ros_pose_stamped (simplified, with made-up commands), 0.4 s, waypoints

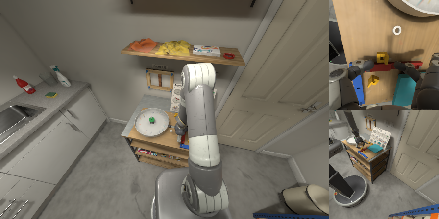R 496 -27 894, 16 -6 -99, 94 -30 17, 50, tips 0 -37 160, 30 123 158, 0 35 162, -30 125 157. Base. Camera 18 150 1760, 67 -6 -74, -9 -100 0
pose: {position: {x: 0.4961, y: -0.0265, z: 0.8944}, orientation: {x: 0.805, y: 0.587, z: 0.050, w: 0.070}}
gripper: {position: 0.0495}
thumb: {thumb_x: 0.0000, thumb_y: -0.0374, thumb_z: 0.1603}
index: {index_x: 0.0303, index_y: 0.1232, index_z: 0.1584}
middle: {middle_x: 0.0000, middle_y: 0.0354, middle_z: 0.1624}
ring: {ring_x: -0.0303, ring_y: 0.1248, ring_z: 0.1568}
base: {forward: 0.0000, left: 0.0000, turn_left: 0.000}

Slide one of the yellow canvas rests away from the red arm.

pose: {position: {x: 0.4975, y: -0.0267, z: 0.8593}, orientation: {x: 0.805, y: 0.587, z: 0.051, w: 0.072}}
gripper: {position: 0.0415}
thumb: {thumb_x: 0.0000, thumb_y: -0.0344, thumb_z: 0.1580}
index: {index_x: 0.0303, index_y: 0.1251, index_z: 0.1573}
middle: {middle_x: 0.0000, middle_y: 0.0311, middle_z: 0.1601}
ring: {ring_x: -0.0303, ring_y: 0.1243, ring_z: 0.1569}
